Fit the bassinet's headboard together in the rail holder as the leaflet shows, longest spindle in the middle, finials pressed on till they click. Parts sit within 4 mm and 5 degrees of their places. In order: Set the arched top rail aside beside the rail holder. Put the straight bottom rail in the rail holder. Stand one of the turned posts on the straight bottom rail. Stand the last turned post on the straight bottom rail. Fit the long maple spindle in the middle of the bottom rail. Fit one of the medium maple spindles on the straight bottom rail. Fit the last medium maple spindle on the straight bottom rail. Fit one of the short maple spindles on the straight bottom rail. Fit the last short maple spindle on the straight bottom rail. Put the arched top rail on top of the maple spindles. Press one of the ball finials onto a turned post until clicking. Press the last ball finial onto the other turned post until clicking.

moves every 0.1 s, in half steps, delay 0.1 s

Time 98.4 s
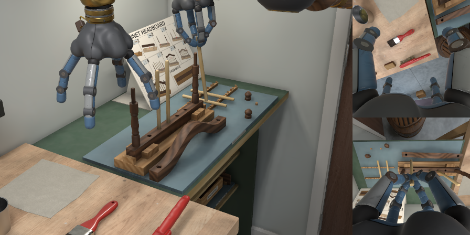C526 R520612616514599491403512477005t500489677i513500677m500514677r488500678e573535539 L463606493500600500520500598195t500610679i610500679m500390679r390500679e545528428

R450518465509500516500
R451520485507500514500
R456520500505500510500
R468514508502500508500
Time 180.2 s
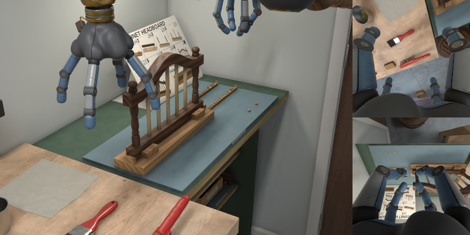C526 R552604626499600500403499477042t500469679i531500679m500531679r469500679e587528528 L463607493500600500520500598195t500610679i610500679m500390679r390500679e545528429

hold
hold
hold
hold
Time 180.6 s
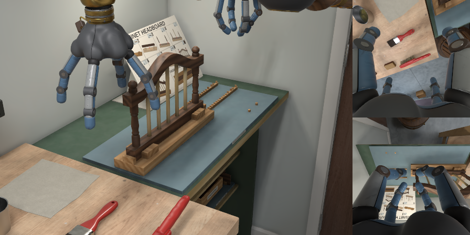C526 R552604626500600500403500477042t500469679i531500679m500531679r469500679e587528528 L463607493500600500520500598195t500610679i610500679m500390679r390500679e545528429

hold
hold
hold
hold
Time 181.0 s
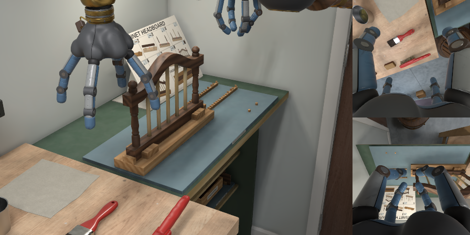C526 R552604626500600500403500477042t500469679i531500679m500531679r469500679e587528528 L463607493500600500520500598195t500610679i610500679m500390679r390500679e545528429

done
